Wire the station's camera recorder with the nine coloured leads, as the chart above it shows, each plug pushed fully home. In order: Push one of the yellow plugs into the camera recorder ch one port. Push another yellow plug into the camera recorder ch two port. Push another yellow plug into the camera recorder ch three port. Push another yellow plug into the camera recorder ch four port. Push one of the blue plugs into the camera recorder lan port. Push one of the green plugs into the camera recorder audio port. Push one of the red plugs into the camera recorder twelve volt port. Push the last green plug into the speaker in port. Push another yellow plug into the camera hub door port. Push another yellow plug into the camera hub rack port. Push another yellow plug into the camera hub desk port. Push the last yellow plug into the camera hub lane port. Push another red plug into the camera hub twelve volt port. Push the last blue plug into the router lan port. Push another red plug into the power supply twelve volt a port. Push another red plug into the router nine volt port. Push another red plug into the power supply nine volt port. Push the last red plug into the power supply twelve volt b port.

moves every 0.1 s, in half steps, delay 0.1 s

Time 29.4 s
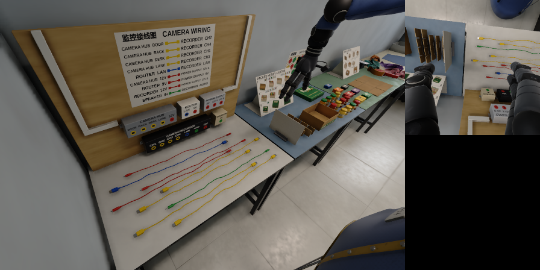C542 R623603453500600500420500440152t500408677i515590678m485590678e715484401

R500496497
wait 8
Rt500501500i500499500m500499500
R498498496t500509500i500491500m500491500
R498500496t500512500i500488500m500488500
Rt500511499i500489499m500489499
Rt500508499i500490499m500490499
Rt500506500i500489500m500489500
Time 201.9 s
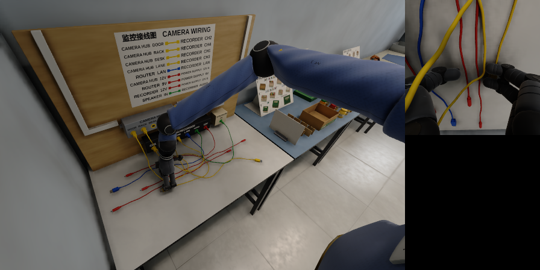C542 R465700384489599494546500411044t500466658i515533660m485532660e561553412

hold
hold
hold
hold
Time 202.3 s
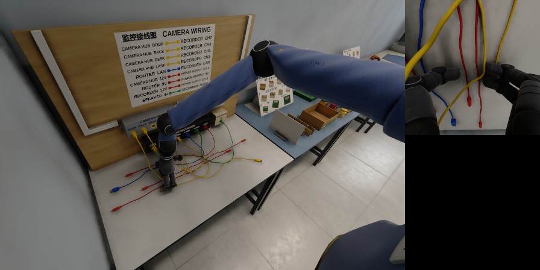C542 R465700384489599494546500411044t500466658i515533660m485532660e561553412

R501500498
R502502496
R504500491
R508500484
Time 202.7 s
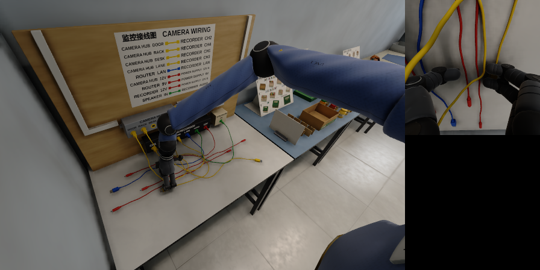C542 R465701384489599494546500411043t500466658i515533660m485531659e561554412

R511498477m500502501
R514498471
R515498469m500503501
R516498466m500503501
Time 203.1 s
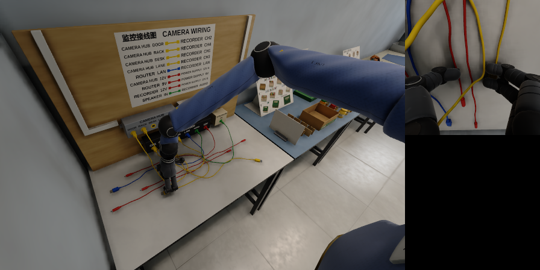C542 R468701379489599494546500411043t500466658i515533660m485531660e562554412

R516498468
R516500468
R513500473m500502501e498500499
R511498477
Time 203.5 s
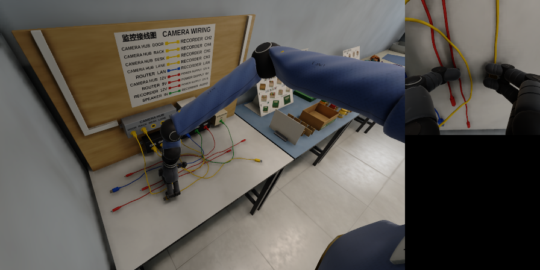C542 R471701373489599494546500411044t500466658i515533660m485532660e563555412

R506498483
R505500489
R503498493
R502498496
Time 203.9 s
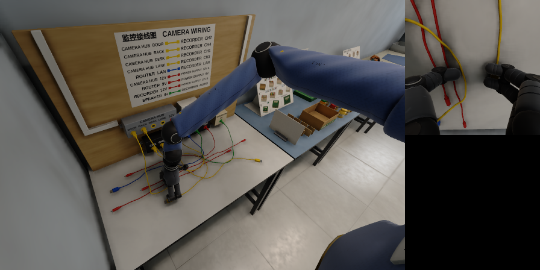C542 R472701370489599494546500411045t500466658i515533660m485533660e563554412

hold
Rm500500501
R500496496t500505500i500496500m500496500
R501482494500498500500t500506500i500490500m500489500
R504466487500496500500i500495500m500494500
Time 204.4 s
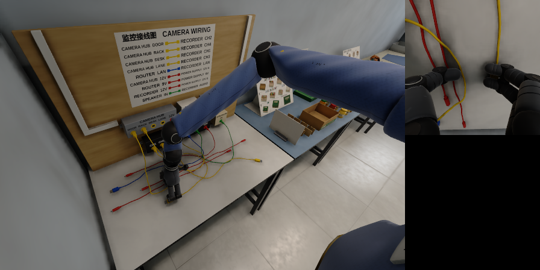C542 R472701370489599494546500411043t500467658i515532660m485533661e563554412

R511456472502494501500t500503500i500495500m500494500
R519458456500490500500t500502501i500496500m500496500
R521472452500490500500t500502500
R517488459501492498500t500503500i500498500
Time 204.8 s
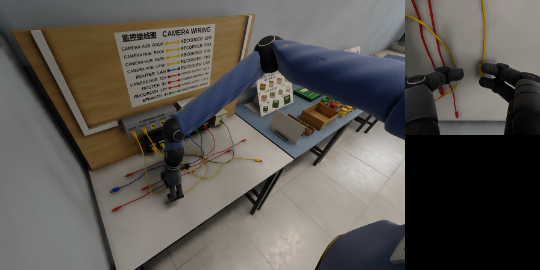C542 R475693364489599494551500414028t500473659i515524660m485523660e564550413

R509496476t500501499i500498499m500498499
Rt500505498i500495498m500495498
R501498498500498500500t500501499i500499499m500499499
Rt500501501i500502501m500502501
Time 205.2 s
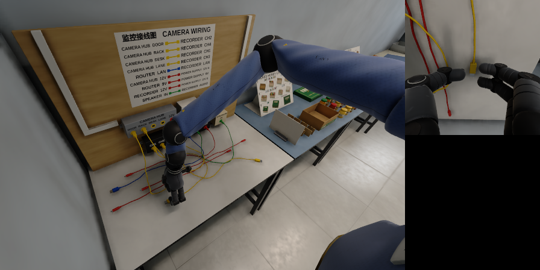C542 R477692360490599494553500415021t500476658i515520659m485520659e563550413

Ri500503501m500503501
R500500496500502500500
R498514495500504500500e496508498
R499530493500506500500
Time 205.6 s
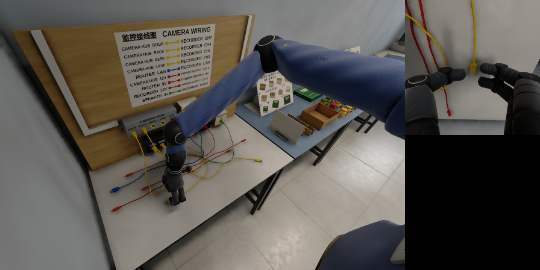C542 R477693360490599494553500415024t500476659i515522660m485522660e564550413

R501538494500506500500
R503538495500506500500
R501528498
R502518496
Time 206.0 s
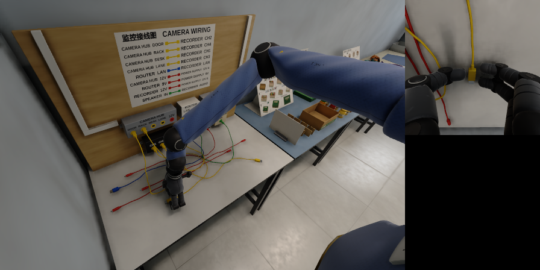C542 R477700359490599494550500413024t500476659i515523660m485522660e562555412

R500508496
hold
hold
hold
R500500500t500506500i500495501m500495500
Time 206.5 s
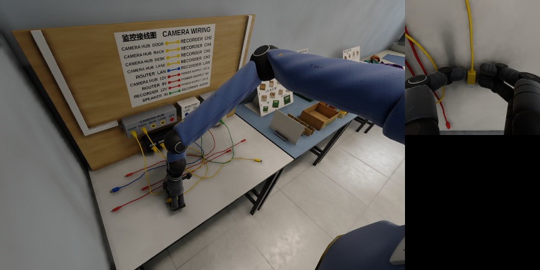C542 R477703359490599494549500413024t500476659i515522660m485522660e562557412

hold
R500500500t500505500m500495500
Rt500503500i500495501m500495500
Rt500499500i500495500m500499500
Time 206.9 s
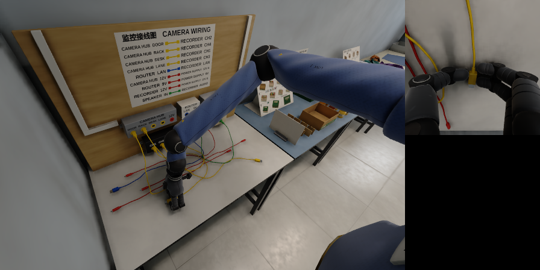C542 R477703359490599494549500413014t500482659i515518660m485518660e562557412

Rt500498499i500495500
Ri500495500
Ri500496501
Ri500496501
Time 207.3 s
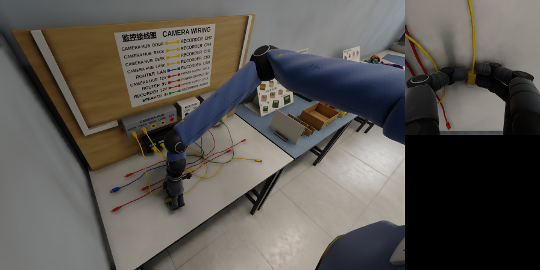C542 R477703359490599494549500413012t500480658i515512659m485517660e562557412

Rt500504499i500499500m500497499
Rt500512495i500494496m500491496
Rt500518490i500488492m500485492
Rt500519489i500486492m500484491
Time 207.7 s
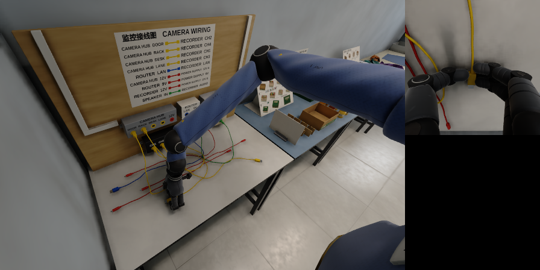C542 R477703359490599494549500413008t500483658i515510659m485516660e562557412

Ri500486492
Rm500484492
R499496497t500518489
R499488497i500485492
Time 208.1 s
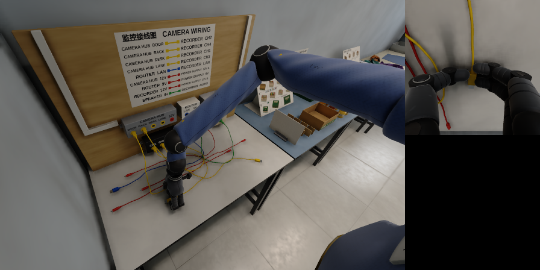C542 R477703359489599494549500413007t500483658i515510659m485515660e562557412

R499478497
R501454498
R501436498e505460507
R501452498e505466507
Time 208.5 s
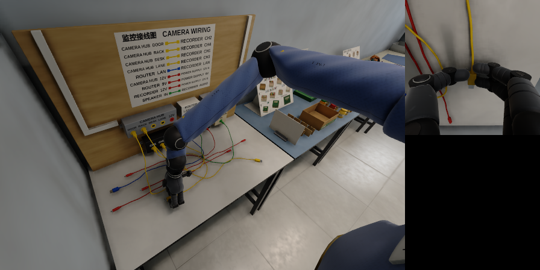C542 R477697359489599494549500413006t500483658i515509659m485515660e563554412

R499480497
hold
hold
R499498497
